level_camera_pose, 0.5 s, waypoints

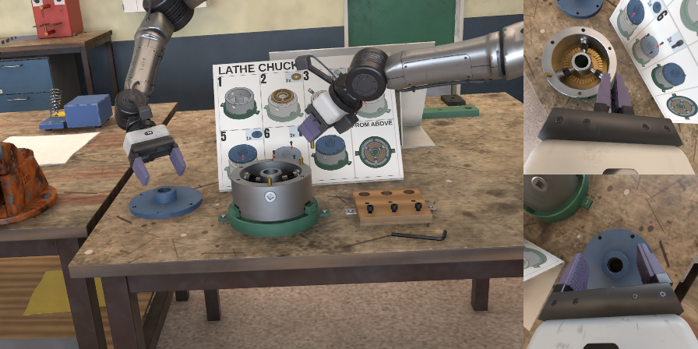R -245 423 1211, 43 67 -61, -82 0 -58, 76. L 72 326 1121, -58 68 45, 61 0 79, 7. Base. Camera 499, -2 34 94, 100 7 0
R439606553543567439418500442076 L518581530442568545561500579007 B500500500

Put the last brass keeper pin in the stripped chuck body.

R439606553543567440418500442076 L488585535430567525534500594000
